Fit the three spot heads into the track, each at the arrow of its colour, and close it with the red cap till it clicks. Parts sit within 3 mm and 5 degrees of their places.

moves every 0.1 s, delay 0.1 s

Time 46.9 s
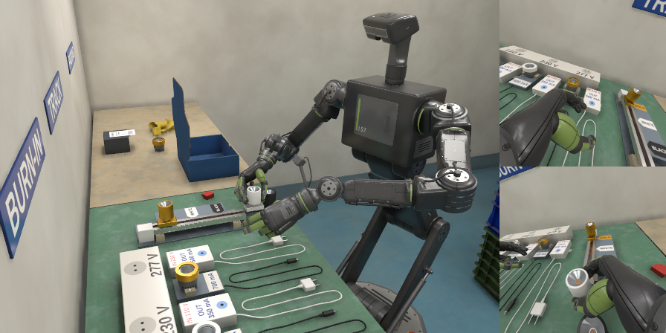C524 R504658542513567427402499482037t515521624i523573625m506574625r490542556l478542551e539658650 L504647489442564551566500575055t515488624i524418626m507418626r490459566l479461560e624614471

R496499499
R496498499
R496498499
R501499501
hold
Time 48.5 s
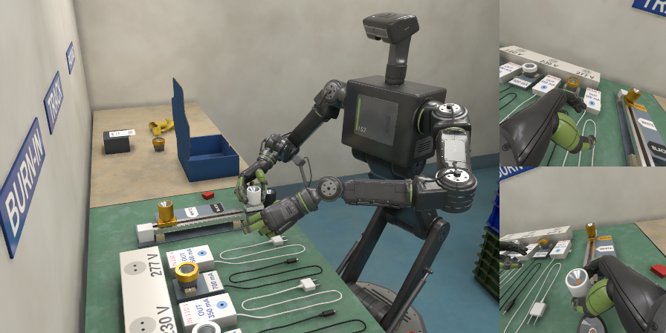C524 R504658542512567427402499482037t516521624i523572625m506574625r490542556l478542551e539658650 L504647489442564551566500575055t515488624i524418626m507418626r490459566l479461560e624614471

R501499501
R501499501499501501500
R499499501
R498499499
R496498499
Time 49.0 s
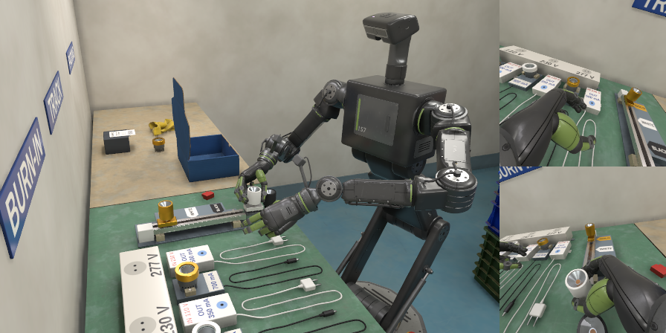C524 R504658542511567426401498483037t514521624i524572625m506574625r490543556l478542551e540658650 L504647489442564551566500575055t515488624i524418626m507418626r490459566l479461560e624614471

R496498499
R495499499
R501499501
hold
Rt501522495i499492498m499492498
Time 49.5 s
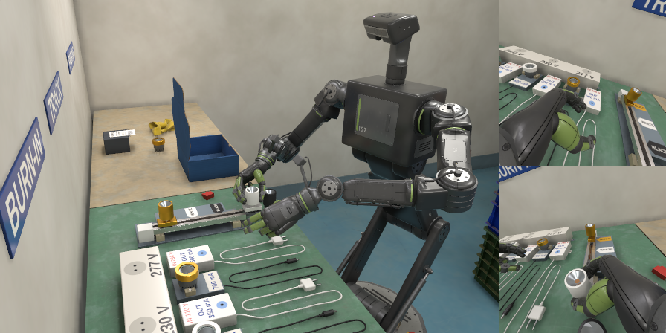C524 R503658541512567426402498483037t515520624i524571625m506573624r490543556l478542551e539658650 L504647489442564551566500575055t515488624i524418626m507418626r490459566l479461560e624614471

hold
hold
hold
R504499502
R506499503
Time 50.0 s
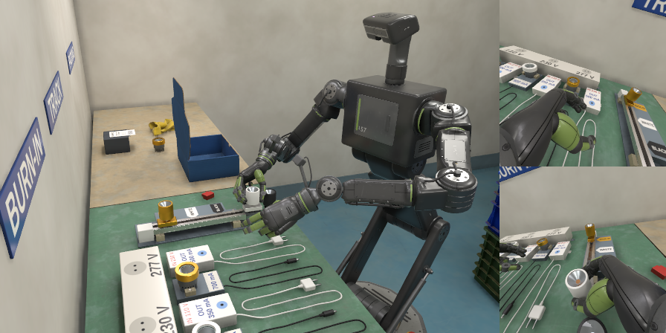C524 R503658541511567426401498483037t515520624i524572625m506574625r490543556l478542551e540658650 L504647489442564551566500575055t515488624i524418626m507418626r490459566l479461560e624614471

R505499502
R503498501
hold
hold
hold
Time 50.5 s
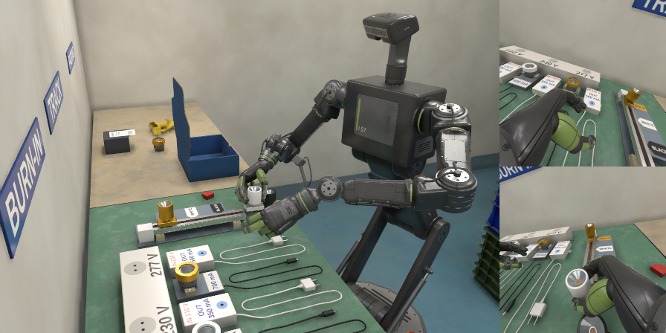C524 R505658542511567426401498483037t515521624i524572625m506574625r490543556l478542551e540659650 L504647489442564551566500575055t515488624i524418626m507418626r490459566l479461560e624614471

R500500500500499499500t503520495i499491498
R499502500
R498501500500499499500
R497500500
R496498499
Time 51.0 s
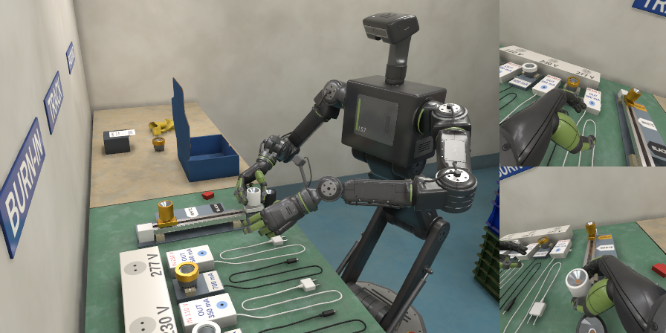C524 R504659542513567427402499482037t516521624i524572625m506574625r490543556l478542551e540658651 L504647489442564551566500575055t515488624i524418626m507418626r490459566l479461560e624614471

R496498499
R497498499
R496498499
R496498499
R497499499
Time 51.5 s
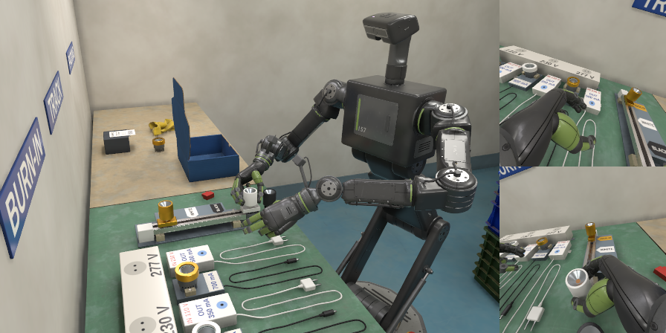C524 R501659541513567427402499482037t516521624i524572625m506574625r490543556l478542551e538657650 L504647489442564551566500575055t515488624i524418626m507418626r490459566l479461560e624614471

R499499500
hold
hold
hold
R491498497t501520495
R481498494
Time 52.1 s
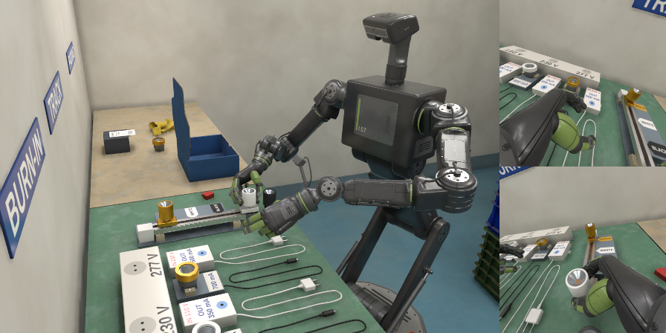C524 R500659540513567427402499482037t516521624i524572625m506574625r490543556l478542551e538657649 L504647489442564551566500575055t515488624i524418626m507418626r490459566l479461560e624614471

R474498492
R472499491
R471499491500500501500
R471498491
R471498491
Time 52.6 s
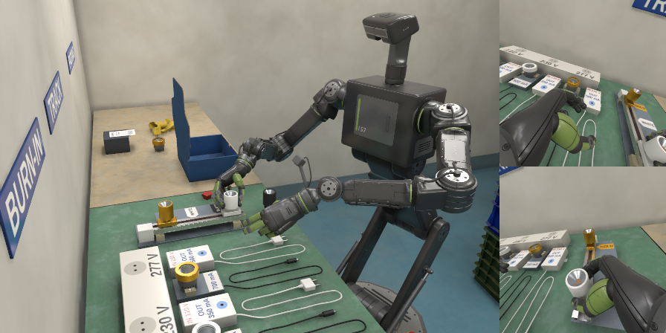C524 R485659535513567427402499481037t515521624i524572625m506574625r490543556l478542551e532654643 L504647489442564551566500575055t515488624i524418626m507418626r490459566l479461560e624614471

R472498491
R471498491
R471498491500500501500e486486484
R472498491
R473498492
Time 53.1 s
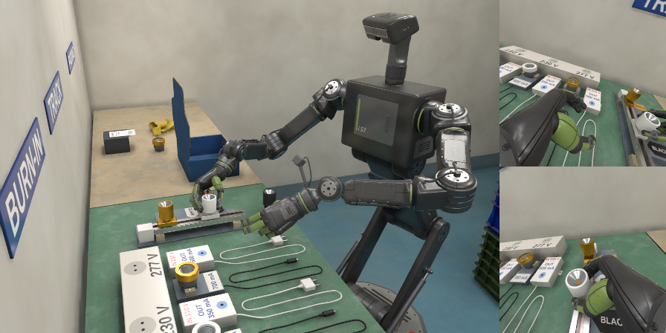C524 R468659529513567427402498481037t515521624i524572625m506574625r490543556l478542551e525648634 L504647489442564551566500575055t515488624i524418626m507418626r490459566l479461560e624614471

R478498493
R484498495
R493499498
R499500500
hold
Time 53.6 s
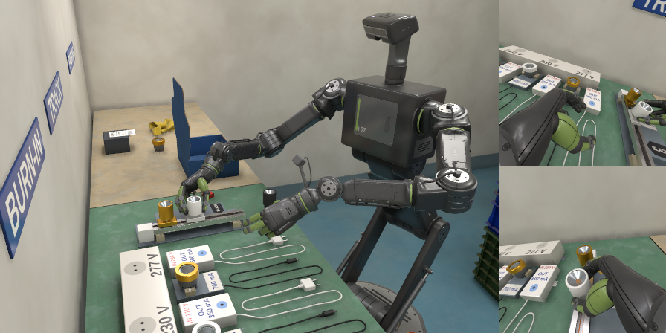C524 R459659526513567427402498481037t515521624i524572625m506574625r490543556l478542551e521643628 L504647489442564551566500575055t515488624i524418626m507418626r490459566l479461560e624614471

R501500501
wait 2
Rt500515497i499492498m500493498
Rt500505499i500497499m500498499
R502498500t500499500i500501500m500501500
Rt500497500i500503500m500503500
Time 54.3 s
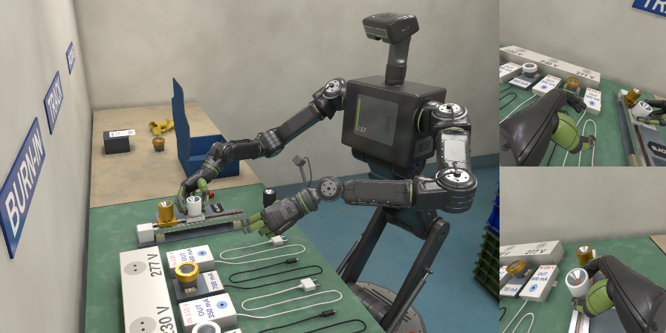C524 R459659526513567427402498481039t516520624i524573625m506575625r490543556l478542551e522643628 L504647489442564551566500575055t515488624i524418626m507418626r490459566l479461560e624614471

R501497501t500495500i500505500m500505500
Rt499492500i500508500m500508500r500498503l500498503
Rt499494500i500506500m500504500r500498506l501497505
R501498500r500499504l500499503
Rr500500503l501498503
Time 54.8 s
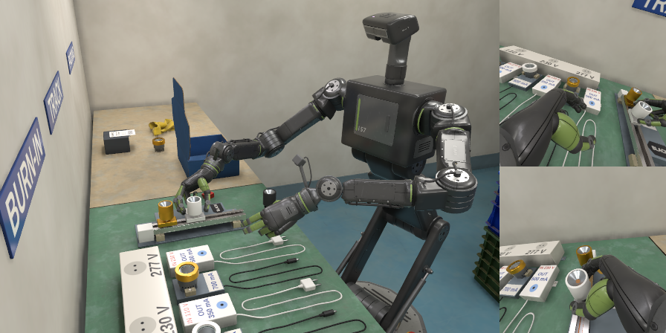C524 R459658526513567427402498481055t515512624i524582625m506582625r490541561l478540555e521643628 L504647489442564551566500575055t515488624i524418626m507418626r490459566l479461560e624614471

Rm501500500r500500502l501499504
R501497502t500495500i499505500m501506500
R500488512t500494500r500500502
R500480523501499500500t500495500i500505500r500500502
R509476533501495500500i500502500r500500502l500500501
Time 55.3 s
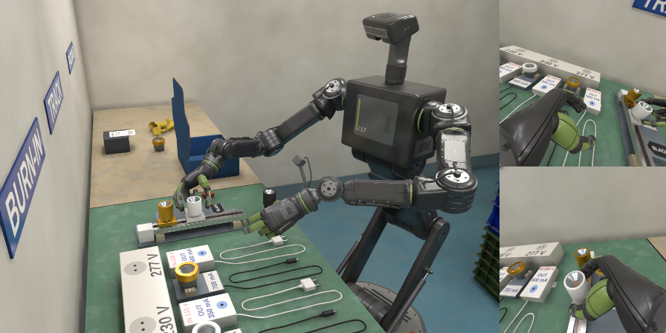C524 R458654531513568427402498481065t515507624i523586625m507587625r490541564l479539559e521642632 L504647489442564551566500575055t515488624i524418626m507418626r490459566l479461560e624614471

R521476539501490500500r500500502
R531481539501486500500
R537487535501483500500r500499501
R541491532502481500500r500499501
R542493530502480500500
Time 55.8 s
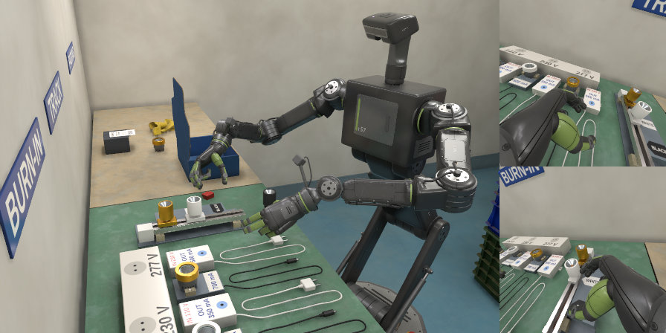C524 R475646551531570435410499456066t515506624i524587625m507587625r490540566l479539559e522638655 L504647490442564551566500575055t515488624i524418626m507418626r490459566l479461560e624614471

R544496528502480500500
R545497527502481500500e508488532
R543499524501482500500
R539502519501485500500
R530506509501490500500
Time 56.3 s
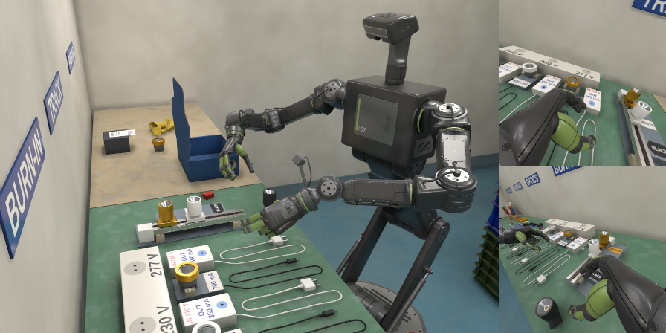C524 R497646565548572449428500431066t515506624i524587625m507587625r490540566l479539559e526634669 L504647490442564551566500575055t515488624i524418626m507418626r490459566l479461560e624614471

R520508500501495500500
R511506498
hold
R501499500
hold
R502500499t500501500i500499500
